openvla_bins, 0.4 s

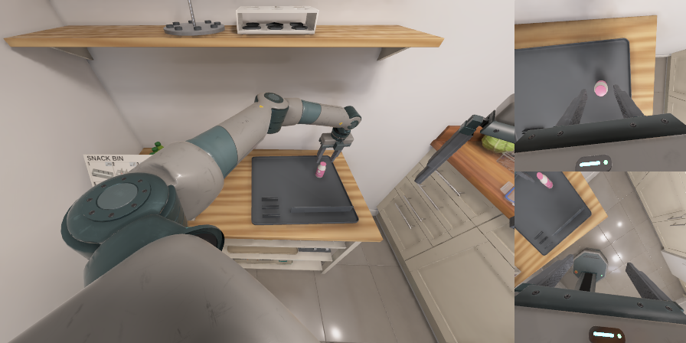R 387 46 317, 0 68 73, 71 52 -49, 128. L 342 -60 868, -1 55 84, 100 -6 5, 65. Base. Head 45 47. Camera 721, 0 -68 -73

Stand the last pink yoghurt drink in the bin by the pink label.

127 128 128 128 128 128 255 128 128 129 128 128 128 129 128 128 128 128 128
